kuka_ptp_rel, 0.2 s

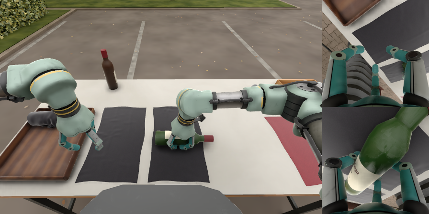R joints 84 27 -101 107 106 -87 -73, 448 -72 840, 0 9 -100, -100 -1 0, 42, tips 0 -44 146, 11 18 142, -14 18 143. L joints 101 55 -99 131 -118 103 44, 374 234 969, 0 0 -100, 100 1 0, 59, tips 0 37 146, 33 -19 146, -32 -19 147. Torso joints 359. Base. Head 0 45. Camera 108 1 1396, 70 0 -71, 0 -100 0

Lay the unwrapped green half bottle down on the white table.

R: PTP_REL {A1 -0.20, A2 -0.04, A3 -0.07, A4 0.06, A5 -0.29, A6 0.10, A7 0.11}
R: GRIP(27.3)
L: GRIP(59.0)
